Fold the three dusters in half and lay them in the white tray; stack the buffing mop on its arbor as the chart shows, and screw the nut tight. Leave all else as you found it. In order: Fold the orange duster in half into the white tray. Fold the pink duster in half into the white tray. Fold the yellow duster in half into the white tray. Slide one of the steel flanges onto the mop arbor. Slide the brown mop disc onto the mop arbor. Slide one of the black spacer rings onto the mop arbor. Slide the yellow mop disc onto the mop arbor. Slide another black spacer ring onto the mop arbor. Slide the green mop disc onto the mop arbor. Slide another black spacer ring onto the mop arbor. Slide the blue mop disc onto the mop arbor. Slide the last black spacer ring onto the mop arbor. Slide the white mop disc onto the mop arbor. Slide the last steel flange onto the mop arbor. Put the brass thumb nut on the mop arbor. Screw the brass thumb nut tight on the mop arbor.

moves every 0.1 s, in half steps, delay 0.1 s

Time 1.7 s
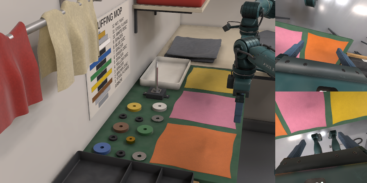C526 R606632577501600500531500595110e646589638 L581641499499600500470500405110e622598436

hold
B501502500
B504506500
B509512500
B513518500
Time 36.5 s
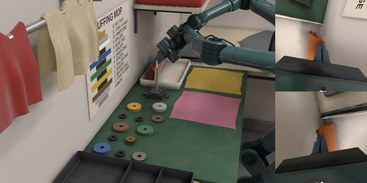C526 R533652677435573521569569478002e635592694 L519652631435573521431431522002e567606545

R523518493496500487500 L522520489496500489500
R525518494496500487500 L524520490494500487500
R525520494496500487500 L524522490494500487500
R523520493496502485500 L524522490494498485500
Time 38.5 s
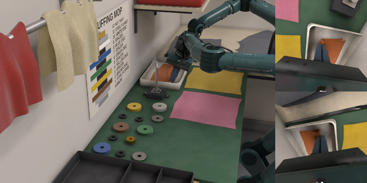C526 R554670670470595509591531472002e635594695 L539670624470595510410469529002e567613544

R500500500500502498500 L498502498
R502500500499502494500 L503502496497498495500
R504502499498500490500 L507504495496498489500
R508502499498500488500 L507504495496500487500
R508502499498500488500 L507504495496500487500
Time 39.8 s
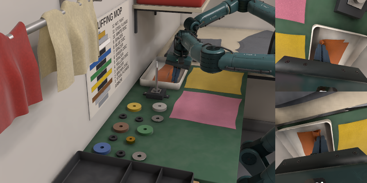C526 R557671669483598504594517471002e633595693 L542670623483598506406482530002e568614547

hold
R498498498
R498494498 L500496500
R500488500 L500488500
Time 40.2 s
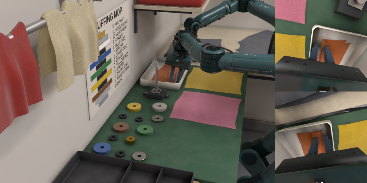C526 R557671670483598505594518471020e633595693 L542671623484599505406483530020e568614547

R500480500500502500504 L500478500500500500504
R500474500 L500472500
R500470498500500502510 L500470500502500502513
R502468500501500504500 L500470500501500506500
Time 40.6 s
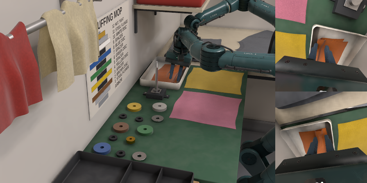C526 R557667670483598505594518470024e633593693 L542667623484599505406483530024e568612547

R504468499503500507512e514480502 L504468499501500506512
R507466497503500507500e518478503 L509468497503498507500
R511466496501500506512e521482507 L511466496503500509511e498474488
R513464496501500506500 L511462496503500509500
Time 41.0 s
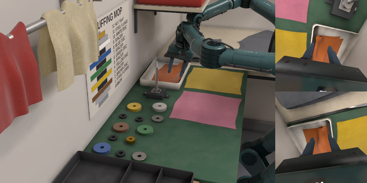C526 R558660669479598507593522470045e636590694 L543660623479598507407478529045e567609545

R510470498501500506500 L510470498
R506486499502500502500
L500498500500500500500
hold
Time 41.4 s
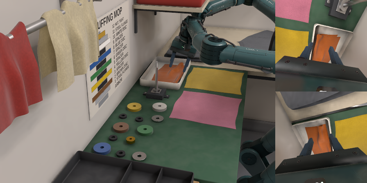C526 R560654669475597508592526470055e640587695 L545654622476597508408474529055e567605543

hold
R526504486499500496500 L527502484499500496500
R553506472497500491500 L553504470497500491500
R560504463496500489500 L563504461496500489500
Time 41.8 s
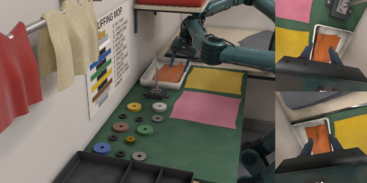C526 R562654668477597507592525471055e641587695 L547654621477597508408475529055e567605542

R557506460496500487500 L559506459496500487500
R551506457496500487500 L553508458496500487500e493502467
R547506457496500489500e501490496 L547508457496500487500
R539506455496500489500 L539506455496500489500
